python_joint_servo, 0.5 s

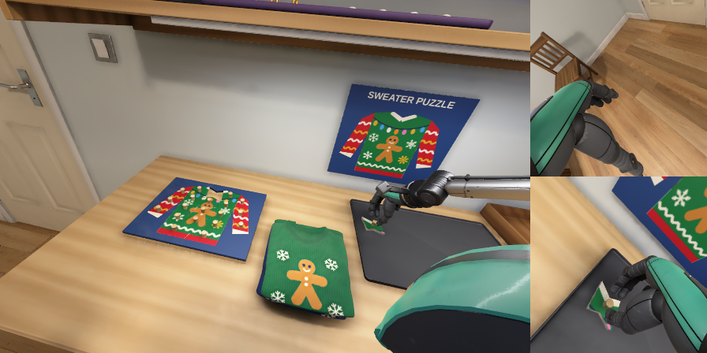R joints 52 117 -79 104 71 -23 47, 334 -641 46, 1 0 -100, 82 -58 1, 22, tips 15 28 125, 24 65 126, 7 65 125, -10 41 66, -21 39 59. L joints -16 35 65 132 54 -99 8, 300 520 166, 1 -1 -100, -91 -41 0, 96, tips 15 12 123, 21 -106 124, 4 -106 125, -13 -107 122, -28 -104 102. Torso joints 226. Base. Head -34 27. Camera 141 -51 495, 66 -50 -56, -55 -83 8
right.servo_j([0.906, 2.039, -1.386, 1.819, 1.240, -0.396, 0.823])
right.gripper.move(0.022)
right.move_thumb(0.015, 0.028, 0.125)
right.move_index(0.024, 0.065, 0.126)
right.move_middle(0.007, 0.065, 0.125)
right.move_ring(-0.010, 0.041, 0.066)
right.move_little(-0.021, 0.039, 0.059)
left.servo_j([-0.281, 0.620, 1.133, 2.302, 0.936, -1.733, 0.144])
left.gripper.move(0.096)
left.move_thumb(0.015, 0.012, 0.123)
left.move_index(0.021, -0.106, 0.124)
left.move_middle(0.004, -0.106, 0.125)
left.move_ring(-0.013, -0.107, 0.122)
left.move_little(-0.028, -0.104, 0.102)
torso.move(0.226)
base.move(0.000, 0.000, 0.000)
head.move(-0.595, 0.469)

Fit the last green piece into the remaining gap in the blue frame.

right.servo_j([0.911, 2.004, -1.422, 1.801, 1.157, -0.376, 0.895])
right.gripper.move(0.011)
right.move_thumb(0.015, 0.035, 0.125)
right.move_index(0.024, 0.058, 0.125)
right.move_middle(0.007, 0.060, 0.126)
right.move_ring(-0.010, 0.041, 0.067)
right.move_little(-0.020, 0.039, 0.059)
